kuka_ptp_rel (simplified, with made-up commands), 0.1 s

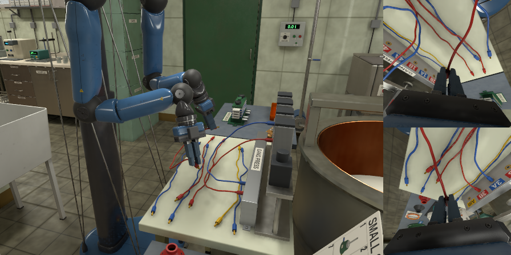R joints -16 -13 120 -18 -94 59, 399 -195 150, 28 -24 -93, 72 70 4, 11. L joints -34 -13 121 -20 -97 71, 376 109 159, 33 19 -92, -65 76 -8, 11. Torso joints 801. Base. Camera 645 -945 584, -30 88 -37, 95 32 0

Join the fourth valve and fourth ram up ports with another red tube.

R: PTP_REL {A1 0.32, A2 1.53, A3 -0.24, A4 1.28, A5 0.15, A6 -4.27}
R: GRIP(0.5)
L: PTP_REL {A1 -1.03, A2 2.35, A3 -1.43, A4 0.76, A5 0.45, A6 -2.60}
L: GRIP(0.0)
